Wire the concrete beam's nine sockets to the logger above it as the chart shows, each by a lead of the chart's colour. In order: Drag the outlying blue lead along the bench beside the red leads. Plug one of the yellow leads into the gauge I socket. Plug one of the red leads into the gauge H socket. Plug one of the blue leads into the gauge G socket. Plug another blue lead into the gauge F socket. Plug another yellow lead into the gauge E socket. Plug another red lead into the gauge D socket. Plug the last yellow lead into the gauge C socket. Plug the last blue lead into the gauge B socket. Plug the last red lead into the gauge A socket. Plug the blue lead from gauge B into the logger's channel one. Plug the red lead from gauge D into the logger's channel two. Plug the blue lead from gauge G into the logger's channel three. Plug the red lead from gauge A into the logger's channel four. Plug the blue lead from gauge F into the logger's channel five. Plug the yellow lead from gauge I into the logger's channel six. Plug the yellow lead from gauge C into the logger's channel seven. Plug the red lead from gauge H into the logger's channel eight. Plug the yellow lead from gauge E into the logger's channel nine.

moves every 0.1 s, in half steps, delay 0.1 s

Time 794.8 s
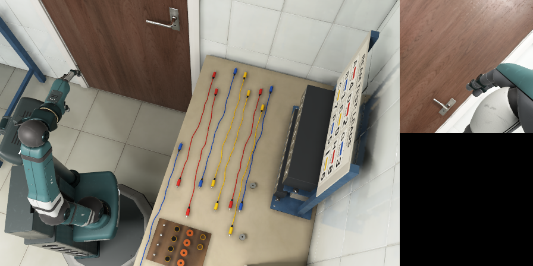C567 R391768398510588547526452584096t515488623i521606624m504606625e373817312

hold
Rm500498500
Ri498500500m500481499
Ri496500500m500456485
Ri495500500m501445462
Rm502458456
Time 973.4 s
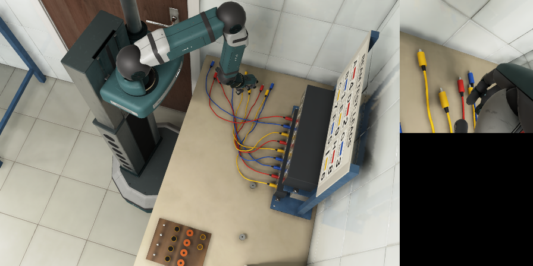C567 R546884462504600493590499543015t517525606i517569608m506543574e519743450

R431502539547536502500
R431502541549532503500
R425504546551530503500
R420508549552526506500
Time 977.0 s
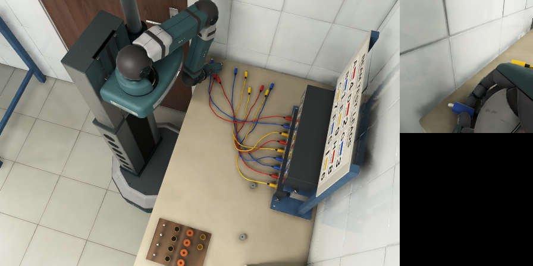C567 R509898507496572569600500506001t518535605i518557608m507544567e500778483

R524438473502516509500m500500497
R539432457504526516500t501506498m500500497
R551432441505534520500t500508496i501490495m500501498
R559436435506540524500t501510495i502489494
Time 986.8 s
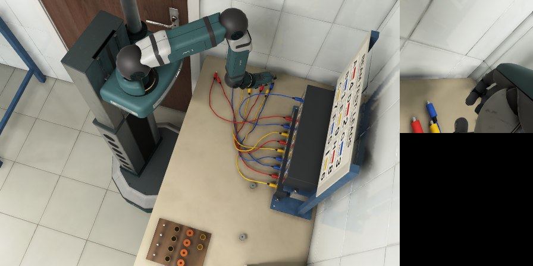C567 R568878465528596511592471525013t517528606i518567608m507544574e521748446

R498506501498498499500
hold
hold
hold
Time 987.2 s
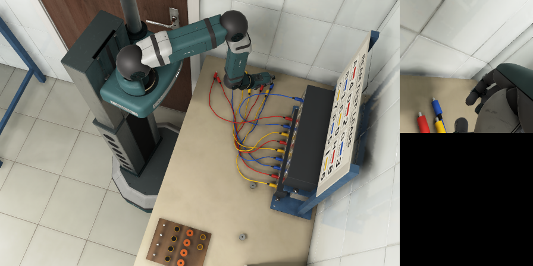C567 R568880465529595509591469528013t517528606i518567608m507544574e521751447

Rt512505503i499507503m499500505
R500500500t535523500i499534509m498510532
Rt546541489i502558501m497553551
Rt536555475i508560489m498597529
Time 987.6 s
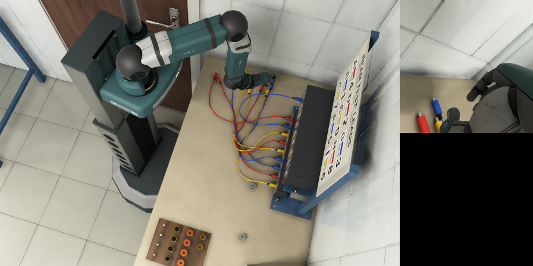C567 R568880465529595509591469528013t541539610i516588616m505546595e521751447

Rt509556467i509541482m500598494
Rt490540473i507517488m501560476
Rt488520485i503506494m501512492
Rt494502499i498492508m500493506
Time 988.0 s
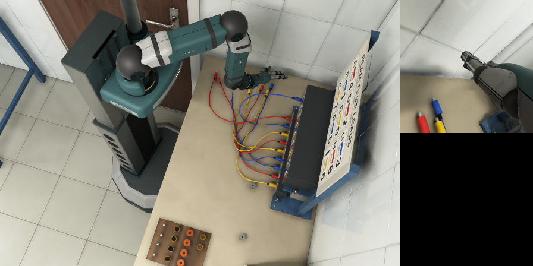C567 R568880465529595509591469528029t562600575i525639601m504650605e521751447

Rt497486510i492461525m499454520
Rt490471515i491431527m500413500
Rt477459510i495419514m502411467
Rt469456497i499446501m503443453
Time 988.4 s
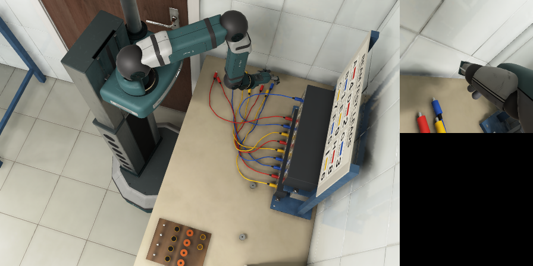C567 R568880465529595509591470528000t551584587i517590628m503579621e522751447

Rt476469494m502481468
Rt485482494i500495499m501497489
Ri500501501m500499494
R500502500t497497498i500497499m500500495
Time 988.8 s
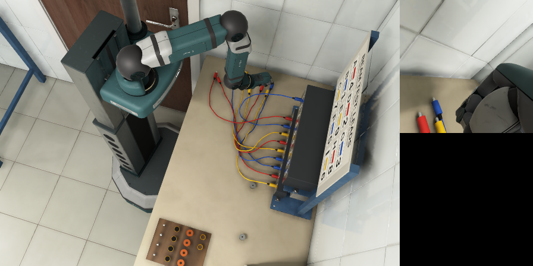C567 R568880466529595509591470528000t523547581i517552626m506544579e521751447

R502514501
R504530501
R506544502501500498500
R506550502
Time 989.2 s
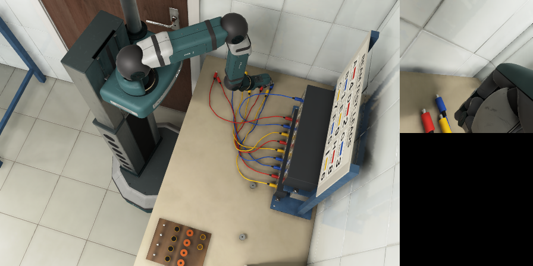C567 R568885466529595509591469528000t522544580i517546624m506544575e522754447

R504546501i500502501
R502540501
R502530501
R502520499
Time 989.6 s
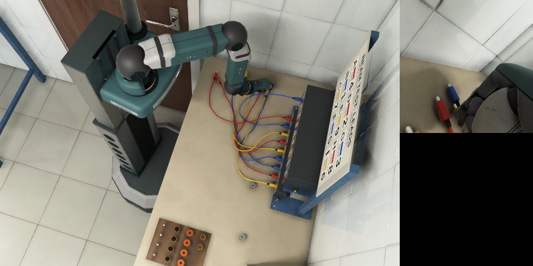C567 R569894466530595509591469528000t521544580i518547624m506544575e523764448

R507510496500502500500
R514502493
R522500489500504500500
R526500488500504500500
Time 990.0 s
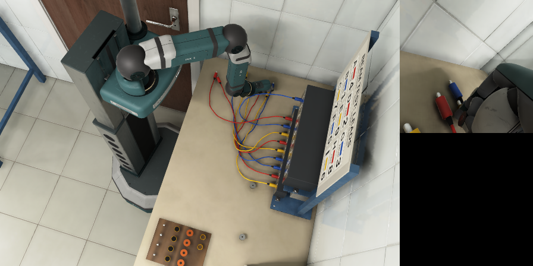C567 R572896465530595509591469527000t521544580i518548625m506544575e523767447

R523500490
R517498492500502500500
R507484496
R501468498
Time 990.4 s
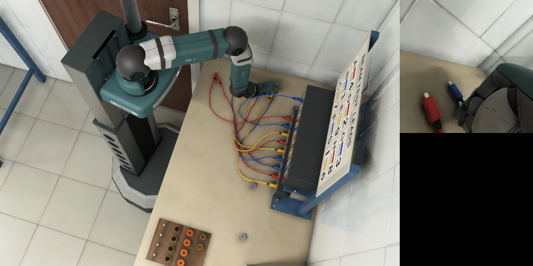C567 R576896463530595508592469525000t521544580i518548625m506544575e523768445

R498450499
R496438501
R496440501
R498452501
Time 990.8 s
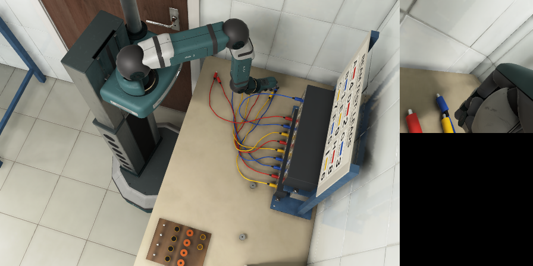C567 R575885463530595508592468525000t521544580i518548625m506544575e523758445

R499474502
hold
hold
hold
Rt499500501i499502500
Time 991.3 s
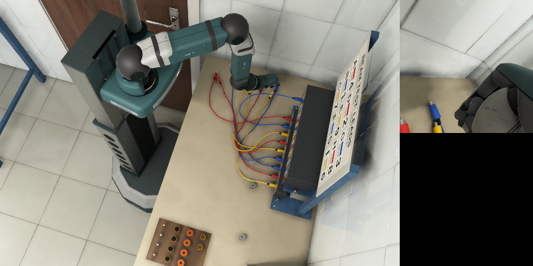C567 R575880464530595509592469525000t521544580i518548625m506544575e522752445

Rt499501511i498513503
Rt497487534i497528505
Rt494461543i496547502
Rt496449531i500545497
Rt498457511i501532495
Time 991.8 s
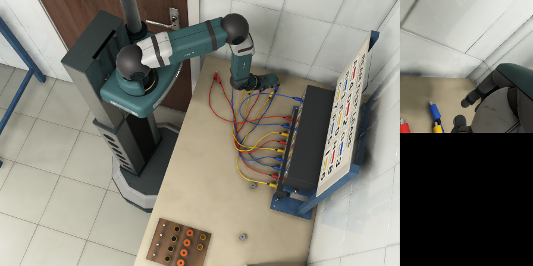C567 R575880464530595509592469525025t517523621i514582629m506544575e522752445

Rt499475499
hold
hold
R482500504500498500500t500513501i500491502
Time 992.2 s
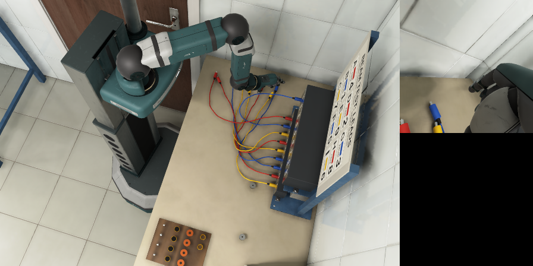C567 R575880464530595508592469525071t515489623i515606624m506544575e522752445

R469500508502498501500t500516500i500489502
R467504508513506506500t500514498i500488501
R472508503524518511500t500509492i500489494
R477512500531526515500t501511485i500490490
